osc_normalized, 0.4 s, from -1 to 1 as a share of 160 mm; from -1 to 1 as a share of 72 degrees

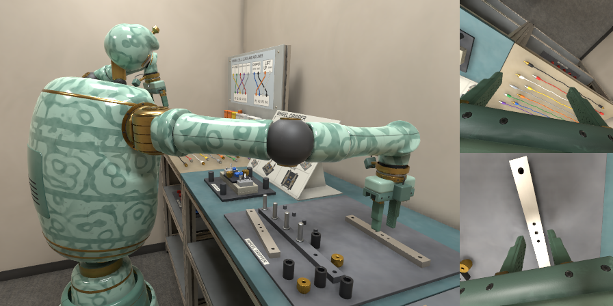R 494 -618 53, 0 0 -100, 94 -35 0, 38. L 378 298 273, 21 0 -98, -1 100 0, 110. Base. Camera -214 -864 388, 63 74 -24, 76 -65 0

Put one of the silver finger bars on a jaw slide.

[0.000, -0.005, -0.010, 0.003, 0.003, -0.006, 0.31, 0.000, 0.000, 0.000, 0.000, 0.000, 0.000, -1.00, 0.000, 0.000, 0.000]
